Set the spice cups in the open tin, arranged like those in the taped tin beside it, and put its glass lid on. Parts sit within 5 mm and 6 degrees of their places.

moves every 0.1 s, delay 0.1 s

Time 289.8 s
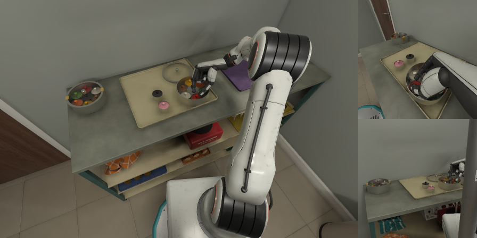C556 R524656403465582454422501562006t522547676i522585678m510563592r486559582l469558574e552556326

R512491506500515500500m499499509r500500506l500499505
R511497506500518500500r500500504l500499503
R510499505500519500500m500501506r500500503l501500502
R510499504500519500500m500500503l501500502
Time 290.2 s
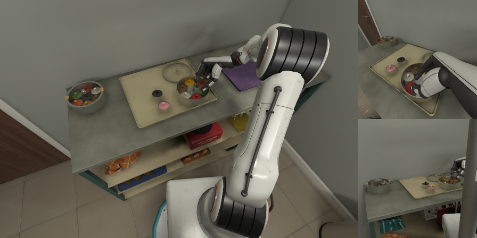C556 R528654406455582464440502580005t522547676i523585678m509562602r486558589l469556580e553551320

R509500504501518500500m500500503r500500503l501500502
R509499504501518500500m500500502r500500503l500500503
R508499503501518500500r500499502
R508499504501518499500r500499502l501500502
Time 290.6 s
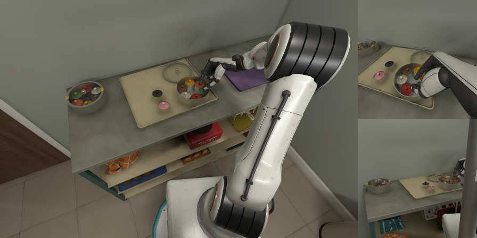C556 R531654409446581478464502593005t522547676i523585678m509561605r486558593l469556584e553546313

R508499504500519499500
R509499504500519500500
R509500504501518500500
R508503504501517499500
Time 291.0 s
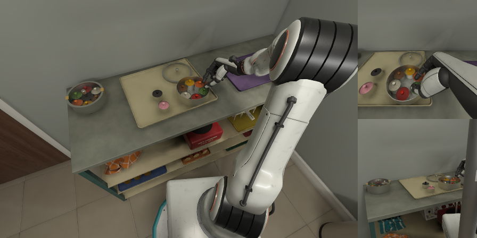C556 R535654413442581494492502600005t522547676i523585678m509561605r486557594l470556585e551541306

R507507503500517499500
R505507502500513499500
R502504500
hold
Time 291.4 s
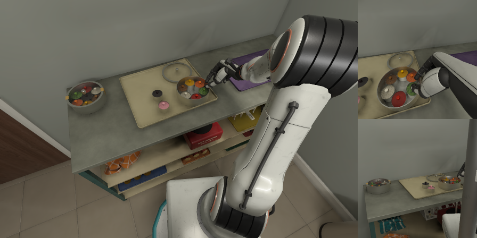C556 R538657415442581504510502599005t522547676i523585678m509561605r486557594l470556585e550539304

hold
hold
hold
R495503496
R490507494
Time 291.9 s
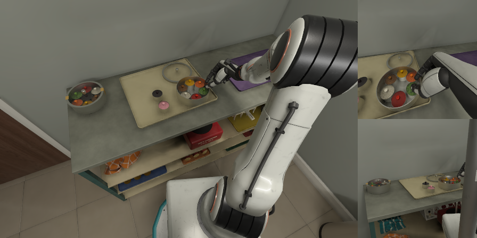C556 R537658414443582504509502600005t522547676i523585678m509561605r486557594l470556585e549539304

R491512494
R495514496
R498514498
R500511499
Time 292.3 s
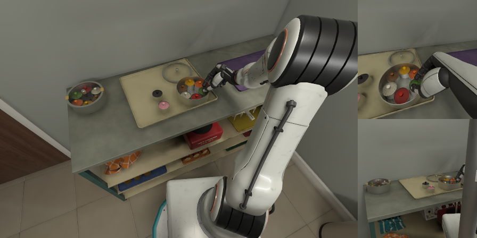C556 R534663413443582504509502600005t522547676i523585678m509561605r486557594l470556585e549540305

R500506499
R500501499
Rt499502500i500498500r500500499
Rt499506498i500494498m500500497r500501497l500500497
Rt500511497i501489497m500499495r500500496l500500496
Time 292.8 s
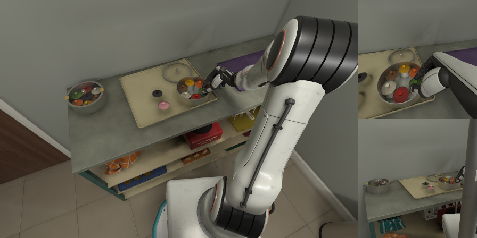C556 R534665413443582504509502600004t522548676i523584678m509562605r486557594l470556585e549541307

Rt500511497i502490497r500500496l501500496
Rm500500495r500500496l501501496
Ri501492497m500500495r500500496
Ri501491497m500500496r500501496l500501497
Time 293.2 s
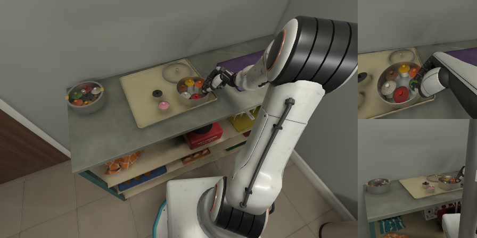C556 R534665413443582504509502600000t523552675i523581677m509561599r486557588l470557579e549541307

Rm500500496r499501496l500501497
Rm500500496r499501496l500501497
Rm500500496r500501496l500501497
R500498498m500501496r500501497l500501497
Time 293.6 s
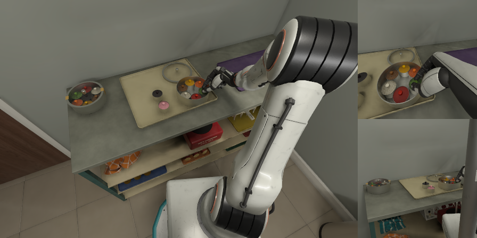C556 R534665413443582504509502600000t523551675i523581677m509561594r486558584l470558576e549541307

R500497498
R499497497t500507498i501493498m500502498r499502498
R499497496t500503499i500497499
R499499497t500502500i500498500m500501500r500502500
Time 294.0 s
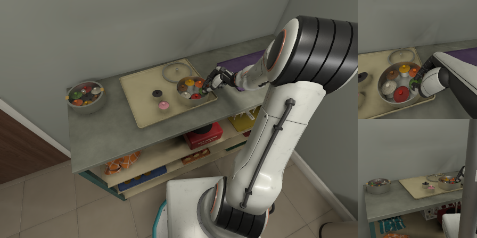C556 R534664412443582504509502600000t522551675i523581677m510563590r486560580l469559573e549540306

R500501499m500500502r500501501l501500501
R500502499i500497499
R500501499t500504499i500495498r500500501l501499501
Rt501505499i501494499
